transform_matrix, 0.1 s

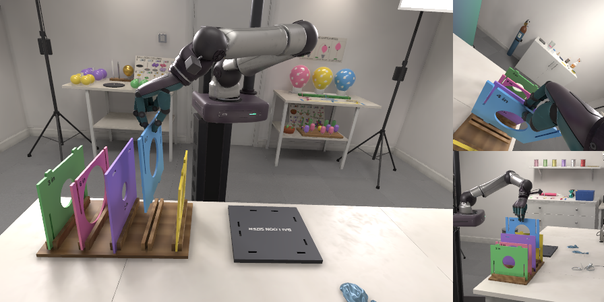R 475 -335 1065, -2 -10 -99, -26 -96 10, 0, tips 15 38 123, 22 51 126, 6 51 125, -10 40 61, -20 38 54. Base. Camera 1116 -378 1283, -86 33 -40, 32 94 8
matrix: 0.965 -0.262 -0.022 0.475 -0.263 -0.959 -0.102 -0.335 0.006 0.104 -0.995 1.065; gripper: 0.000; thumb: 0.015 0.038 0.123; index: 0.022 0.051 0.126; middle: 0.006 0.051 0.125; ring: -0.010 0.040 0.061; little: -0.020 0.038 0.054
base: 0.000 0.000 0.000

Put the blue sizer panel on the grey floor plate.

matrix: 0.965 -0.262 -0.023 0.478 -0.263 -0.959 -0.101 -0.324 0.005 0.104 -0.995 1.133; thumb: 0.020 0.071 0.106; index: 0.019 0.033 0.117; middle: 0.005 0.036 0.116; little: -0.020 0.038 0.055
